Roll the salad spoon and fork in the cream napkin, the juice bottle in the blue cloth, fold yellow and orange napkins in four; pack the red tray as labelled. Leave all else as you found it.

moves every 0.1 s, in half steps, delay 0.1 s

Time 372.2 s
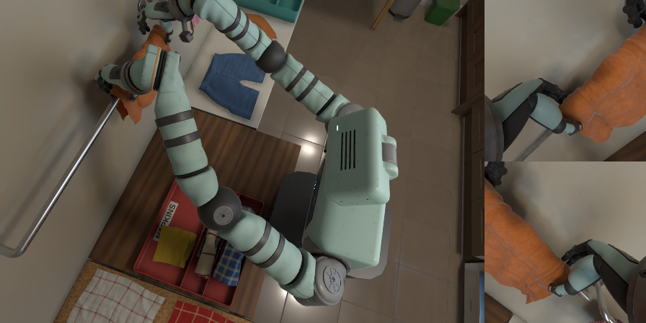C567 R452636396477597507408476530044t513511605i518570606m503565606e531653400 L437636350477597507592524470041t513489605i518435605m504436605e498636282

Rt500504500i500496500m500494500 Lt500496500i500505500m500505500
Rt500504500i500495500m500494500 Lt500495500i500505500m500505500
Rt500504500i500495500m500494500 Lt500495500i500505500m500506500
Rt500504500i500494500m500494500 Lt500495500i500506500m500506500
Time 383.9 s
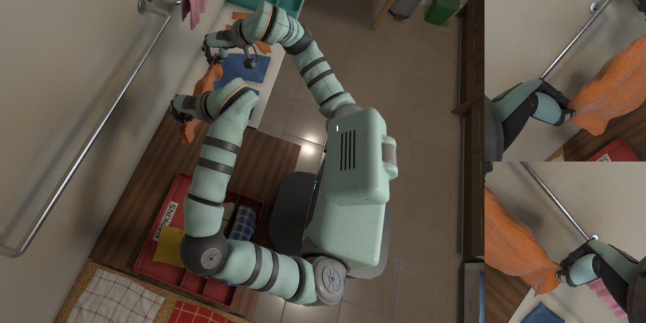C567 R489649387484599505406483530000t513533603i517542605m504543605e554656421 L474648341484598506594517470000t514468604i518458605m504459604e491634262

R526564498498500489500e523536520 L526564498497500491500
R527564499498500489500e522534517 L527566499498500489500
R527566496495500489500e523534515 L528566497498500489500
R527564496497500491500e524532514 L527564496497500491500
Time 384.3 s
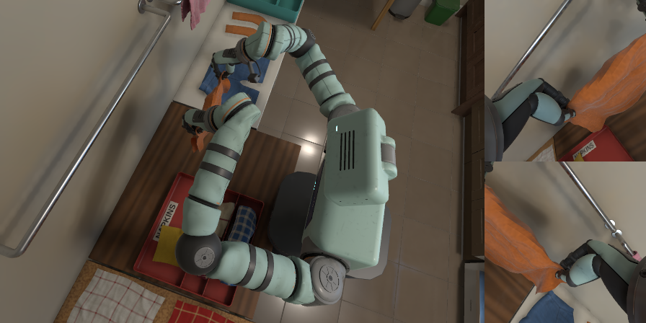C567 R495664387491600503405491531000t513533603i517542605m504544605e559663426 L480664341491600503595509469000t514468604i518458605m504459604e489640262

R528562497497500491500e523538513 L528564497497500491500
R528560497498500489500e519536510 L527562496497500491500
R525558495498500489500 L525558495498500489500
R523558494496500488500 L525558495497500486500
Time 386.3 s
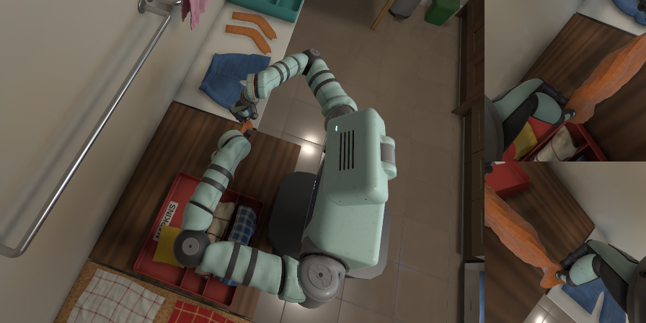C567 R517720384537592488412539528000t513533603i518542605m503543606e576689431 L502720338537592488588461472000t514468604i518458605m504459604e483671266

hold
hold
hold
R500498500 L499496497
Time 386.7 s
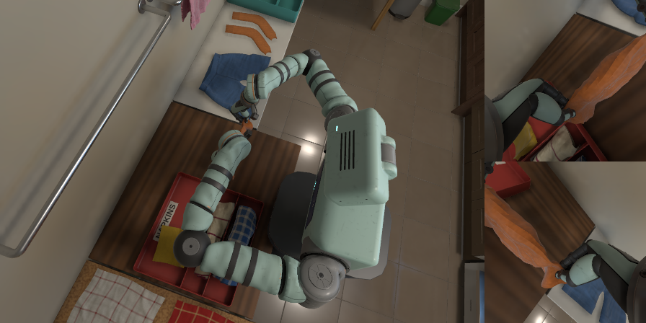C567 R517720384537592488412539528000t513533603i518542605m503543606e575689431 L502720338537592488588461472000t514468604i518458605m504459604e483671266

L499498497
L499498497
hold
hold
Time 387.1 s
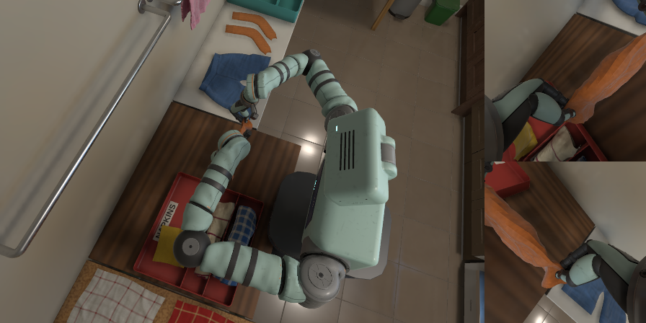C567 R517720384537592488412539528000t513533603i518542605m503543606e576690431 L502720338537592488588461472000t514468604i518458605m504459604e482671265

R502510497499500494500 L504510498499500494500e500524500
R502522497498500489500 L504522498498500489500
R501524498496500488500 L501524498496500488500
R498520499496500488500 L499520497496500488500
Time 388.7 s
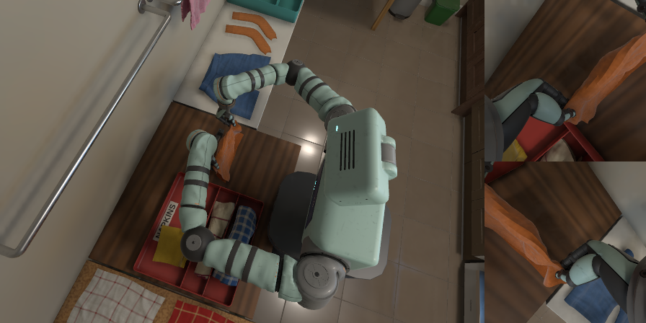C567 R506734387561577480427564523000t513533603i518542605m503543606e563697424 L491734342561577480573436476000t514468604i518458605m504459604e485685269

R483512503498500492500 L483514503498500492500
R483512503497500493500 L484514502498500492500
R483514503497500493500 L484514502497500493500
R483514503498500492500 L485514505497500493500
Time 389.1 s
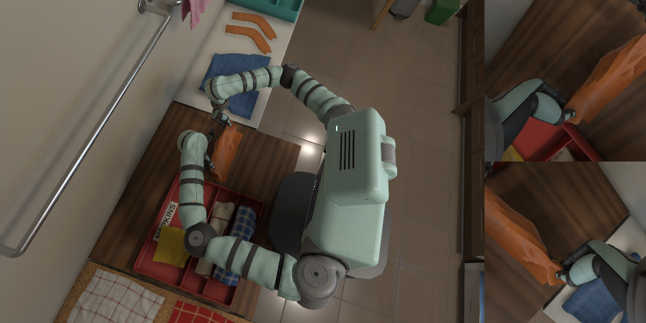C567 R502738389566572478431569522000t513533603i518542605m503543606e559698422 L487738343566572479568431478000t514468603i518458605m504459604e486688272

R485514505500500493500e477516480 L483516503497500493500
R486516503499500494500 L484516502497500493500
R484516502497500493500 L484516502500500493500t504466480
R483512503498500492500 L486514503500500493500
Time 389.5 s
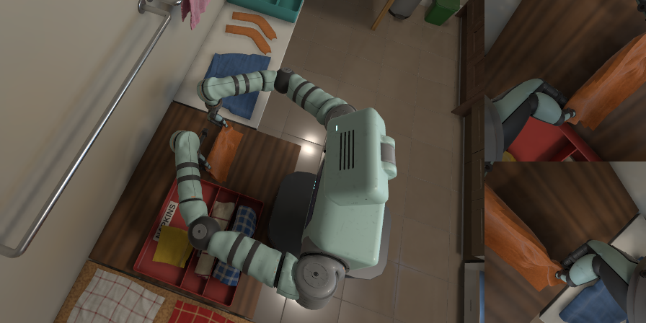C567 R498742390570568477435574520000t513533603i518542605m503543606e554701418 L483742344570567477564426479000t514468603i518458605m504459604e488690276

R484512502499500494500 L486512503497500493500
R486510503499500494500 L485510505498500496500
R486510503 L486510503499500497500
R486508503499500497500 L486508503499500497500
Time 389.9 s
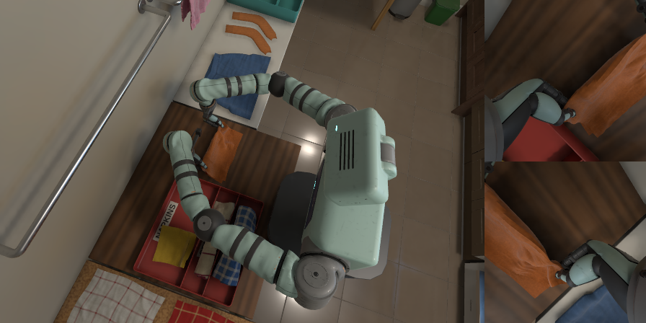C567 R495745391574563476440577519000t513533603i518542605m503543606e550702414 L480745346573564476560423480000t514468604i518458605m504459604e492691282

R486506503499500497500 L484508502499500497500
R486504503499500497500 L487506501499500497500
R493502500
L501498496
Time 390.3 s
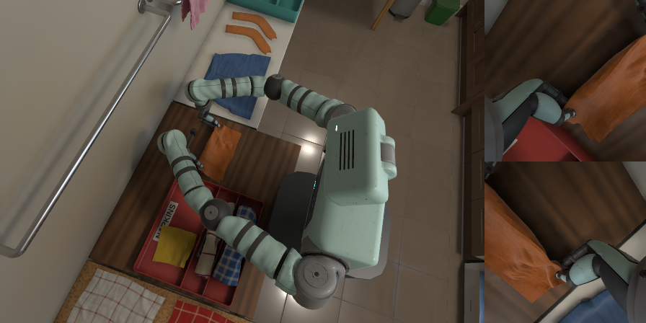C567 R491747392575561475442579518000t513533603i518542605m503543606e546703411 L476747347575561476558421481000t514468604i518458605m504459604e496691289

hold
hold
R501496498
hold
L506494494
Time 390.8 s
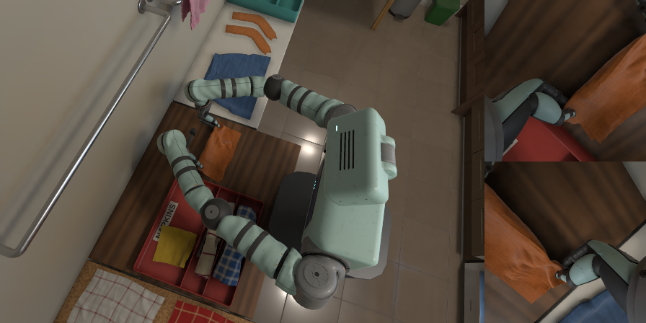C567 R491748392575562475441579519000t513533603i518542605m503543606e546703411 L476748347575562476558421481000t514468604i518458605m504459604e496691290

hold
hold
hold
R507488497502500501500 L506492494
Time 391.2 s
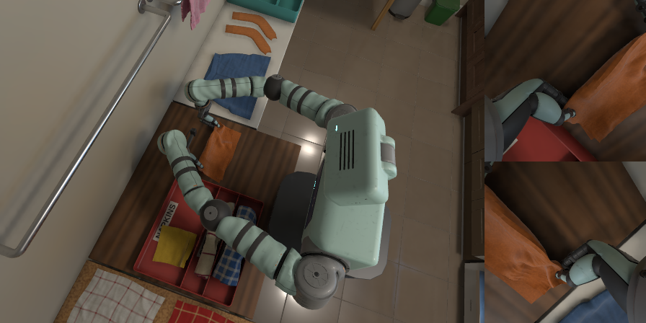C567 R491748392575562475441579519000t513533603i518542605m503543606e546703411 L476747347575562476558421481000t514468604i518458605m504459604e496691289

R511480495 L509486494501500503500
R512476493502500504500 L509484494
R512476493501500506500 L509486494501500503500
R513478494 L509486494
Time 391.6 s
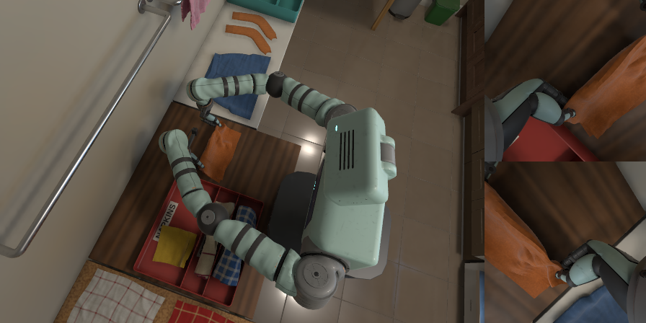C567 R493744392573564477439577520000t513533603i518542605m503543606e547701413 L477745346574563476560422480000t514468604i518458605m504459604e494691286

R513480494501500503500 L509486494501498503500
R513480494502500504500 L510486492
R513480492 L512486493501500503500
R514482493501502503500 L511484495
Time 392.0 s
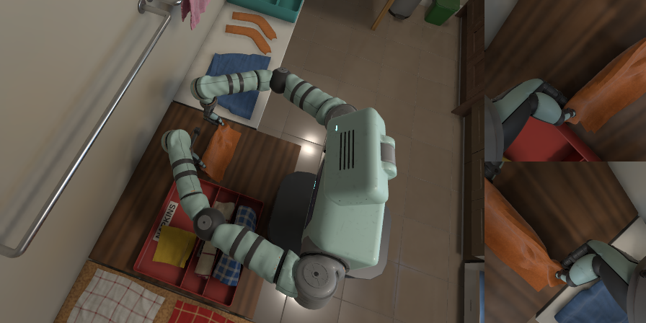C567 R496740391572566477437575520000t513533603i518541605m503543606e550699416 L479743345573564476561423481000t514468604i518458605m504459604e492690282

R514482493501500506500e510502507 L511484495501500503500
R516482494501500506500 L511486495502500504500
R516482494502500504500 L509486494502500504500
R515482491502500504500 L512486493
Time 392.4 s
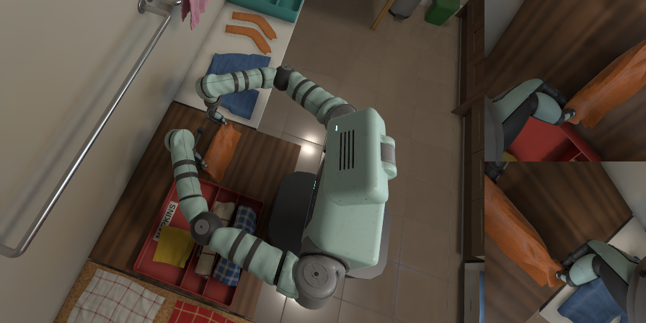C567 R498737390569569478435573521000t513533603i518541605m503543606e553698419 L481741345571567477564425480000t514468604i518458605m504459604e490689279

R515484491501500506500 L512486493501500503500
R517484492501500506500 L512486493502500504500
R519484493503500507500 L512486493502500504500
R520484492503500507500 L512486493502500504500
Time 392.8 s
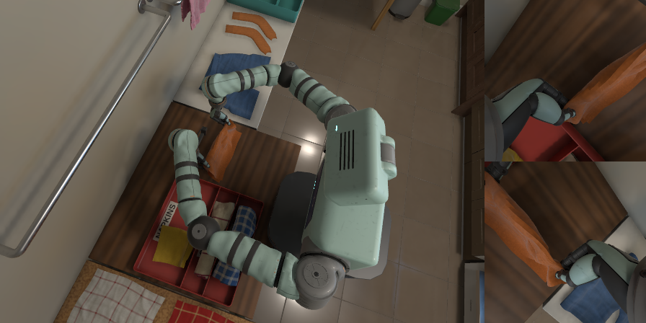C567 R501735389567571479432570522000t513533603i518541605m503543606e557696421 L483739344569568478565427479000t514468604i518458605m504459604e488688276

R518486490 L513488494
R512492493501500503500 L508492496
L502496497499500502500
hold
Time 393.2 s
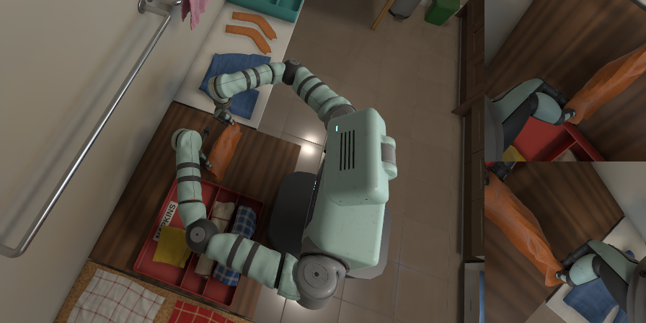C567 R505733387564574480429567523000t513533603i518541605m503543606e560695423 L485737343568570478567429479000t514468604i518458605m504459604e487688274

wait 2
L502496497
L501496498
R501496498
hold
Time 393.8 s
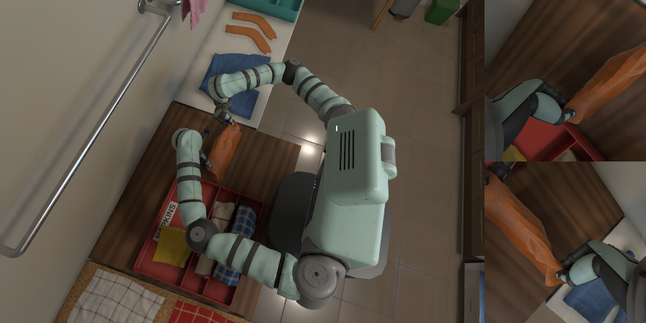C567 R505733387564574480429567523000t513533603i518541605m503543606e560695423 L485737344568570478567429479000t514468604i518458605m504459604e487687275

hold
R512496493499500497500 L502494497
R521496490 L506494494
R520496492499500497500 L508494496
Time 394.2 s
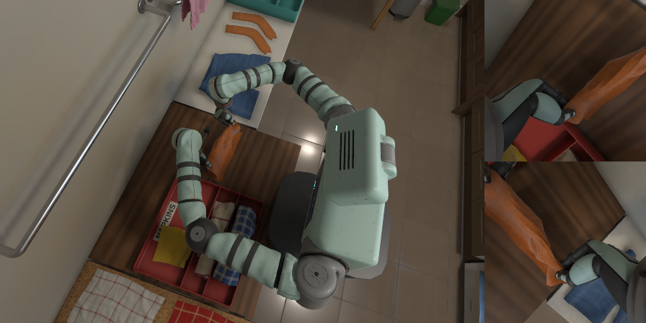C567 R505733387564574479430568523000t513533603i518541605m503543606e560695424 L485737344568570478567429479000t514468604i518458605m504459604e487687275

R519496493e504506501 L508496496
R513498494499500497500 L505496496
R508500496
R504506498 L501500498
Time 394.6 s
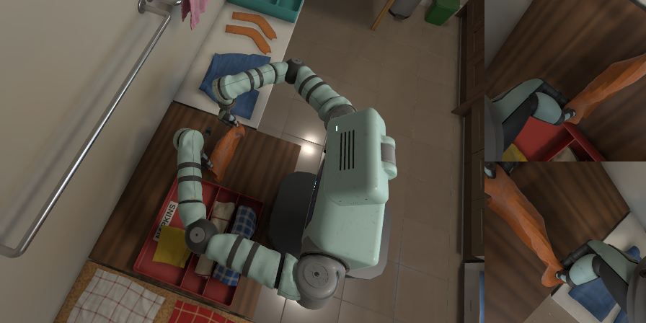C567 R509733386566572479431569522000t513533603i518541605m503543606e562695425 L486736343568570478567429479000t514468604i518458605m504459604e487687274

R504512498 L502502497
R502514497 L502502497
R499512497 L499502497
R493510500 L496504499501500498500
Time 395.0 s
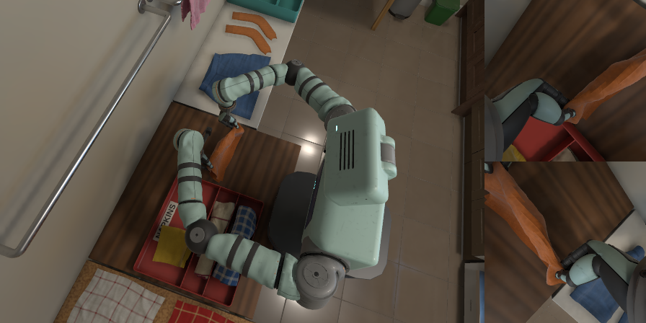C567 R510736386566572479431569522000t513533603i518541605m503543606e563697424 L486737343568570478567429479000t514468604i518458605m504459604e487688274

R489506502 L493506500
R486504503 L492506502
R485504505 L490506501500500500500
R486506503500500500500 L490506501498500499500
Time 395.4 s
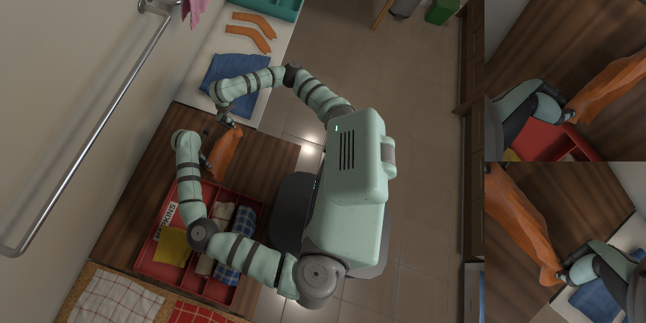C567 R507738387566572479432569522000t513533603i518541605m503543606e561699423 L484739344568570478566428479000t514468604i518458605m504459604e488689275

R488506504 L492508502499500497500
R488506504 L492508502
R489508502500500500500 L491506499
R490508501 L493506500499500497500
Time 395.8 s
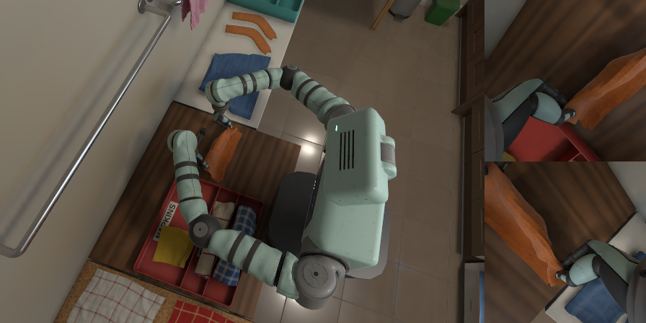C567 R503741388566572478432570522000t513533603i518541605m503543606e559700421 L481742345569569478565427479000t514468604i518458605m504459604e489690278

R492508502501500498500 L494508501
R491510503 L494508498499500497500
R489510502498500499500e488518485 L494508498
R490508501e488516485 L496508499499500497500
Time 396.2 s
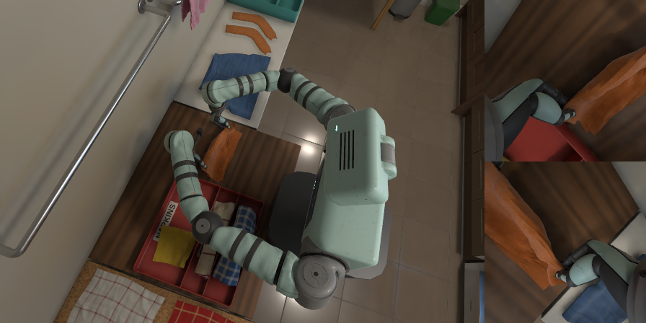C567 R501744389567571478433571522000t513533603i518541605m503543606e557702420 L480744345571567477563425480000t514468604i518458605m504459604e490691280

R493510500501500498500e488512485 L496508499
R492510502 L496508499499500497500
R493510500 L497508498499500497500
R497504501500500500500 L499504497498500499500
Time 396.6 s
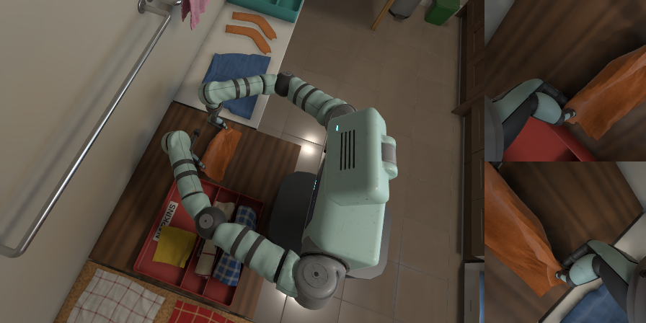C567 R499746390568570478434572522000t513533603i518541605m503543606e555705417 L478746346572565477562424480000t514468604i518458605m504459604e493691283

R501498498
hold
L502496497
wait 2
R502488497 L505488496502500501500
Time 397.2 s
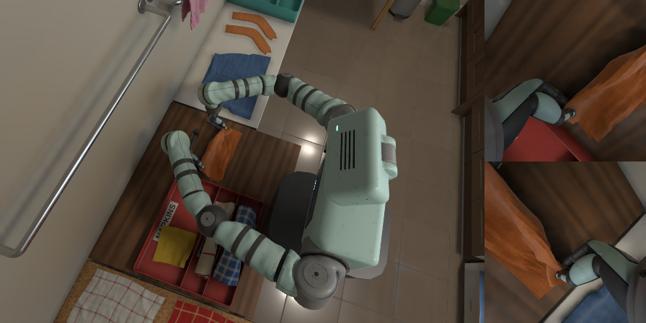C567 R498747390568570478434572522000t513533603i518541605m503543606e555705416 L478747346573564476561423481000t514468604i518458605m504459604e494692285

R504478498 L509480494
R505472496 L512478493502500504500
R506472494 L513480494
R508474496 L512480493501500503500
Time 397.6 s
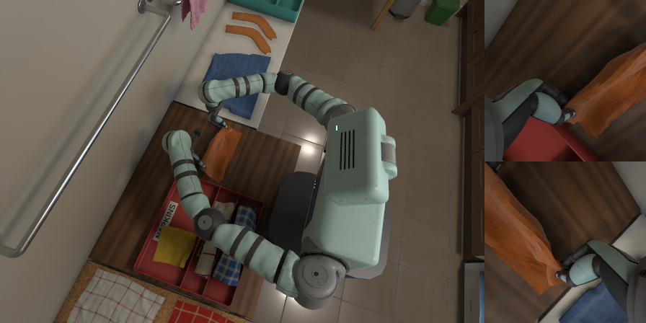C567 R499744390568570478434572522000t513533603i518541605m503543606e555703418 L479744346572566477563425480000t514468604i518458605m504459604e492691282

R509476497 L512480493502500504500
R508476496 L512480493
R508476496501500503500 L514480493502500501500
R511476495 L514480493502500504500e493502488
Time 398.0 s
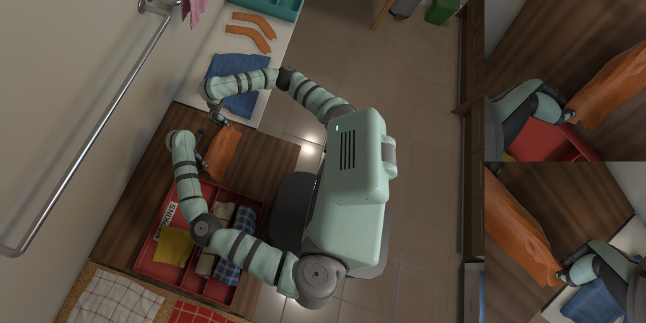C567 R500739389568570478434572522000t513533603i518541605m503543606e556699420 L481741345570568478564426479000t514468604i518458605m504459604e489689278

R513476494501500503500 L514480493501500506500
R513476494502500504500 L515480491501500506500
R514476493501500506500 L517480492502500504500
R514478493501500506500 L517482492502500504500
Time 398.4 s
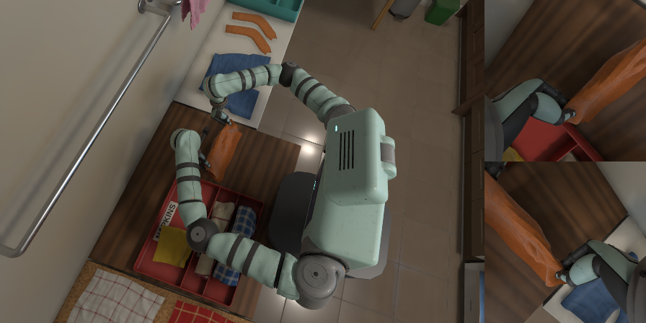C567 R503734389566572479431569522000t513533603i518541605m503543606e558696422 L484737344567571478567429478000t514468604i518458605m504459604e487689274

R514480493e507498504 L519482493501500506500
R516480494501500503500 L517482492501500506500
R516482494502500504500 L517484492501500506500
R519484493502500504500 L517486492503500507500
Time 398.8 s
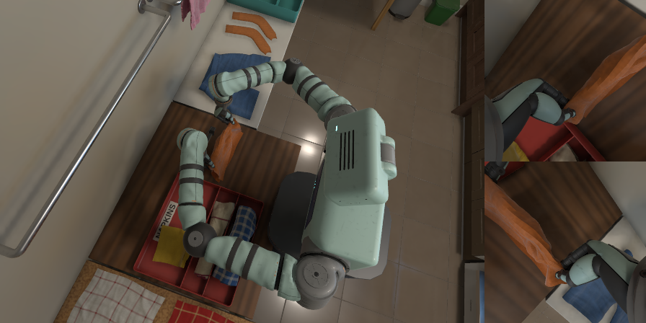C567 R506731388563575479429567523000t513533603i518541605m503543606e561694424 L488734343564574479570432477000t514468604i518458605m504459604e486687271

R522486493501500506500 L517486492503500507500
R523488491501500506500 L520486492503500507500
R520488492501500506500 L520488492503500507500
R513492494502500504500 L512492493
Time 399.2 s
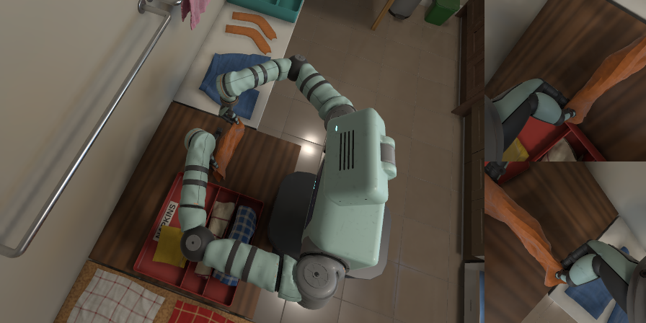C567 R510728386560577480426563524000t513533603i518541605m503543606e564692426 L491732341560578481574437476000t514468604i518458605m504459604e484685269

hold
hold
hold
hold
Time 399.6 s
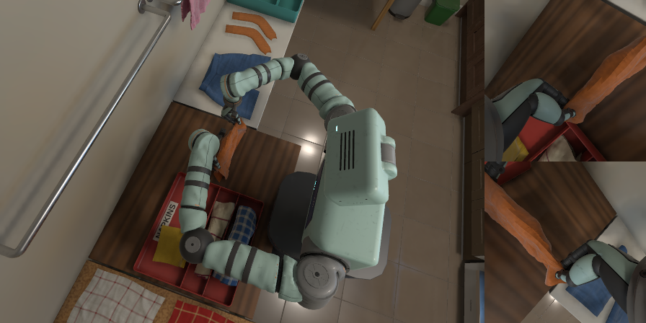C567 R511728386559579481425562524000t513533603i518541605m503543606e566692427 L493731341559579481575438476000t514468604i518458605m504459604e484684268

hold
hold
hold
R502504497 L498502499
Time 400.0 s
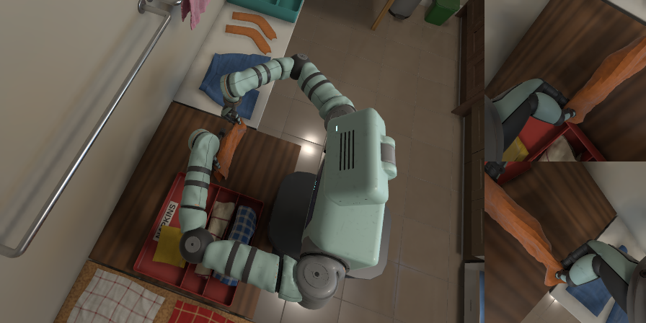C567 R511728386559578481425562524000t513533603i518541605m503543606e566692427 L493731341559578481575438476000t514468604i518458605m504459604e484684268

R502510497499500497500 L496508499499500497500
R504512498 L493512500
R504512498 L493512500499500497500
R502512497498500499500 L494510498
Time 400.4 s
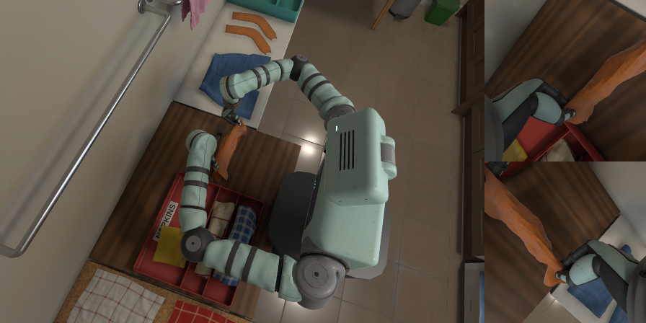C567 R512730386560578481426563524000t513533603i518541605m503543606e566693427 L491733341560577481573437476000t514468604i518458605m504459604e485686269

R502512497e498522492 L494510498499500497500
R504512498501500498500 L493512500
R504512498501500498500 L493512500499500497500
R498510499499500497500 L493508500
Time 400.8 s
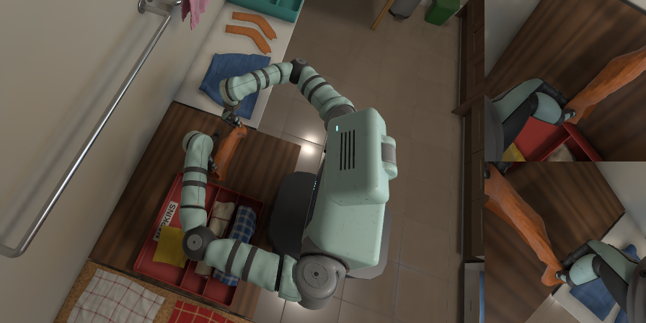C567 R512734386561577480427564524000t513533603i518541605m503543606e566696426 L489737342562576480572435476000t514468604i518458605m504459604e485688269

R493506500 L492506502499500497500
R490504501 L490504501
R490504501499500497500 L491504499499500497500
R492504502 L492504502
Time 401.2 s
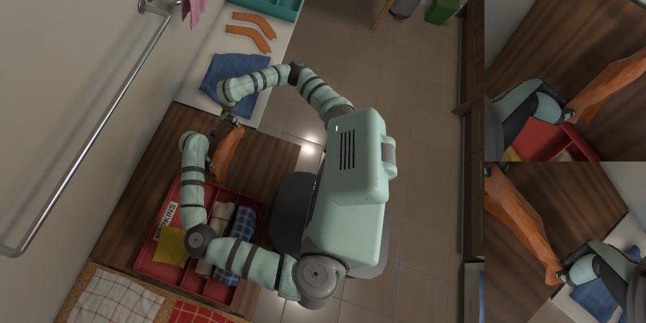C567 R510736386562576480428565523000t513533603i518541605m503543606e565698425 L488738343564574480571433477000t514468604i518458605m504459604e486689271

R492504502 L492504502499500497500
R492504502500500500500 L490504501
R490504501499500497500 L490504501499500497500
R490506501 L493504500499500497500
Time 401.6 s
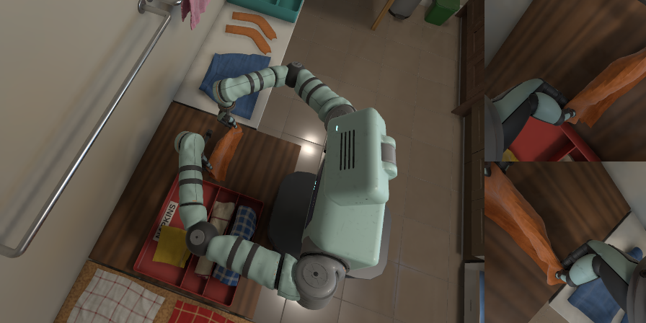C567 R508738387564574479429567523000t513533603i518541605m503543606e563699424 L485740343566572479569431477000t514468604i518458605m504459604e487690273

R490506501 L493504500499500497500
R492506502499500497500 L493504500499500497500
R492504502 L493502500499500497500
R490504501 L493502500499500497500
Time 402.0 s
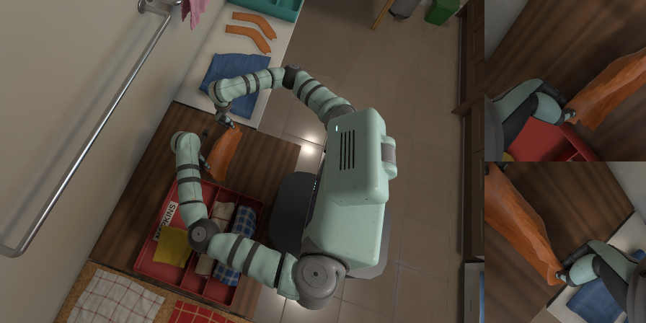C567 R505740388565573479431569522000t513533603i518541605m503543606e561700422 L483742344568570478567429478000t514468604i518458605m504459604e488691275

R490506501499500497500 L493504500499500497500
R490506501 L493504500498500496500
R492506502 L493504500
R492506502499500497500 L494504501499500497500
